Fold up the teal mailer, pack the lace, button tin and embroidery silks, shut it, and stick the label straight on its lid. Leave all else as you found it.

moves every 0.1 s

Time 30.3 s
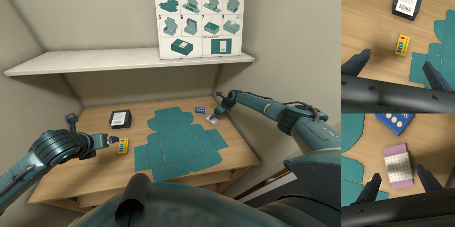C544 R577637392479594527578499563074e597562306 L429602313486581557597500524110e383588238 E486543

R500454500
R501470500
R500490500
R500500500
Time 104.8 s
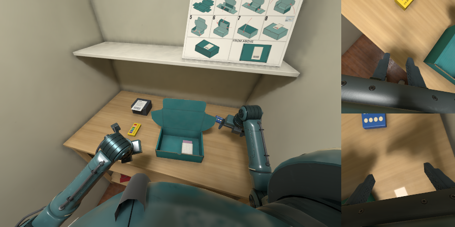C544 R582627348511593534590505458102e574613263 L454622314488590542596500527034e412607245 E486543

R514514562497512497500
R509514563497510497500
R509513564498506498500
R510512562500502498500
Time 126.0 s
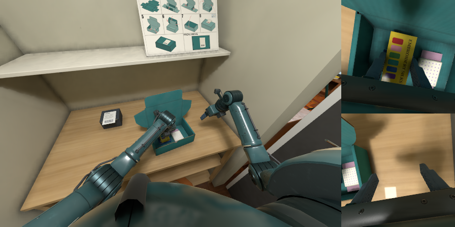C544 R556621371483590541592500540087e579604282 L488642352487594532592500538049e451595274 E486543

L500518500
L500512500500500500513
L500506500
hold
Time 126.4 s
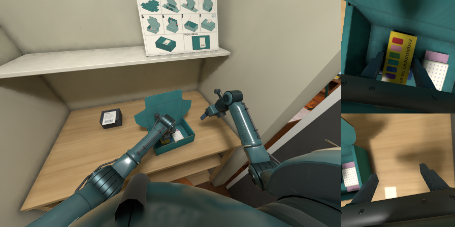C544 R556621371482590541592500540087e579604282 L488647352487594532592500538062e451596273 E486543

hold
L500500500
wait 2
R492491502502487497497 L500489500499501500500
R484482504504474494496 L500477499e495495506
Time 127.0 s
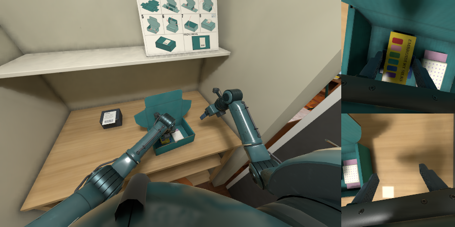C544 R554618372480589540586496551082e580603283 L488644352488594532593500537062e451595273 E486543

R481477505505468492500 L500465500e494493508
R480478504505468493497 L500460500e496492509
R480478503505468493500 L500465500
R481478504505468493497 L498474500500502500497
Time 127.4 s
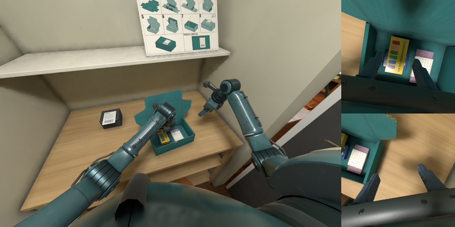C544 R546609374473589535553483583076e582597291 L488629352488594532593500537062e449593276 E486543

R481478505505468493500 L488478497500512503500
R481480505504468493497 L477476493500524506497
R481482508502469494500 L470474491501530508500
R481486511500470495497 L470473491501531508497
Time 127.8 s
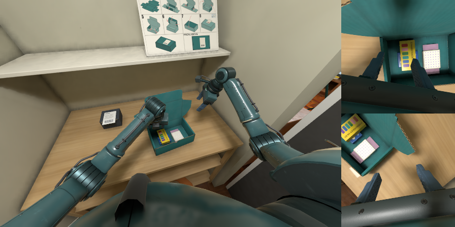C544 R538601377468591525508476597070e581588300 L478618349491592537600508503053e438593276 E486543

R482491515494472496500 L472475492501530508500
R483495518489475497497 L474476492500528507497
R485496517488480498500 L477480493500523506500
R489498513491485499497 L482484495500518505500
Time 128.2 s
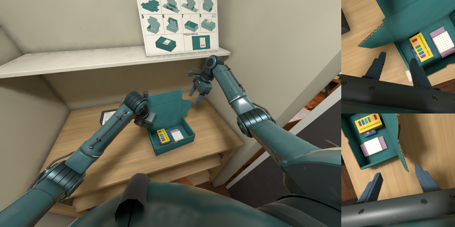C544 R531599383466594500475491596064e570574314 L468609346497591540592518466050e423591275 E486543

R492499511493488499500 L486488495500515504500
R493500511493489499497 L487488496500514504500
R494500510494491499500 L486488497500515504500
R496500506497495499497 L483486501500521503500
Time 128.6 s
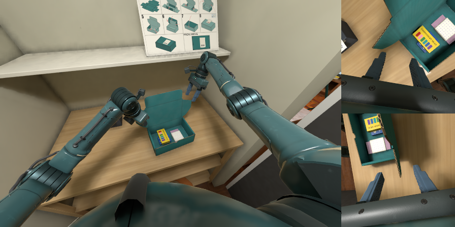C544 R528598388468594486460500592058e558559321 L462604344501591541581523446050e415588274 E486543

L481485507498528502500
R501501500500500499497 L484489516493530497500
L489495523488528492500
R501501501500500500497 L492498527486526490500
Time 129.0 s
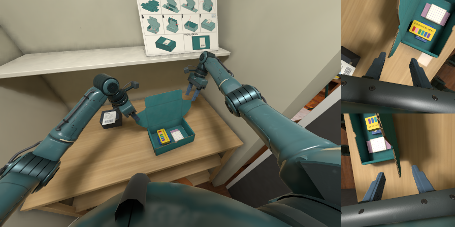C544 R528598388469594486460500592052e557556322 L456600352522594525553510416050e409580277 E486543

L494499525488523491500
R500500500500500500497 L497500515493514495500
L499500505498505498500
hold
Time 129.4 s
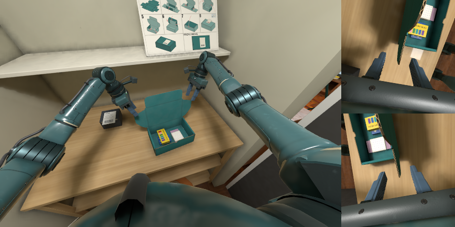C544 R528599388469594486460500591049e556556322 L455599357532594512537499407050e413573283 E486543

hold
R501504498500502501500 L502505496501499501500
R502510496501503501500 L504511492502498501500
R498522494 L508522495
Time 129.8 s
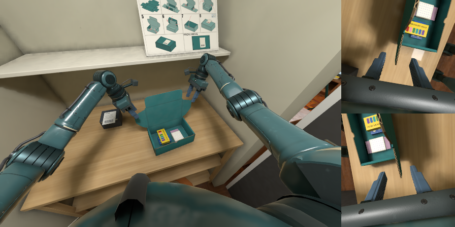C544 R529601387468594488462499593049e559560321 L456602355531594515539501408050e412575282 E486543

R491531495 L510532502
R488534496 L511534505
R490529496500500500497 L509529504500500501497
R494516497 L505516502
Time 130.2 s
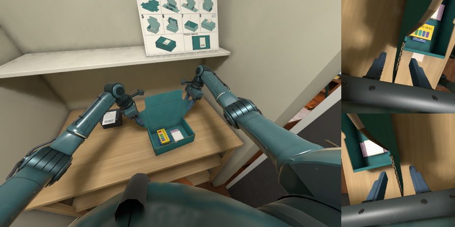C544 R524614385468594488462499592046e558568318 L460615356531594514539501408047e415580280 E486543

R498505499500500500497 L502505501500500500497
L500500500500500500497
R500500500500500500497 L500500500500500500497
L500500500500500500497
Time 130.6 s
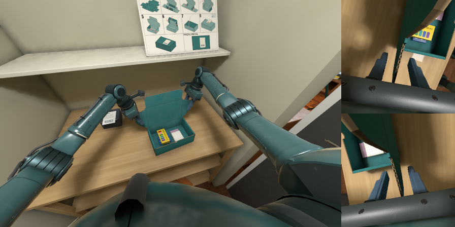C544 R524615385468594488462499592040e557568318 L460616357531594514539501408041e416580280 E486543

R500500500500500500497 L500500500500500500497
L500500500500500500497
R500500500500500500497 L500500500500500500497
L500500500500500500497
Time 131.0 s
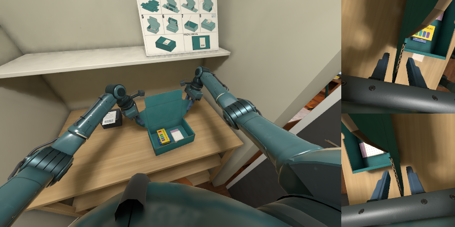C544 R524615385468594488462499593034e557568318 L460616357531594514539501408035e416580280 E486543

R500500500500500500497 L500500500500500500497
L500500500500500500497
R500500500500500500497 L500500500500500500497
L500500500500500500497
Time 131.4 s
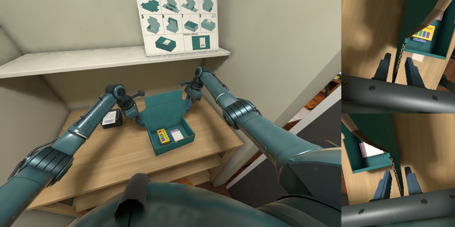C544 R524615385468594488462499593028e557568318 L460616357531594514539501408029e416580280 E486543

R500500500500500500497 L500500500500500500497
L500500500500500500497
R500500500500500500497 L500500500500500500497
L500500500500500500497
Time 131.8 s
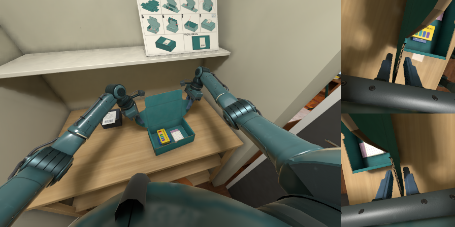C544 R524615385468594488462499593022e557568318 L460616357531594514539501408024e416580280 E486543

R500500500500500500497 L500500500500500500497
L500500500500500500497
R500500500500500500497 L500500500500500500497
L500500500500500500497
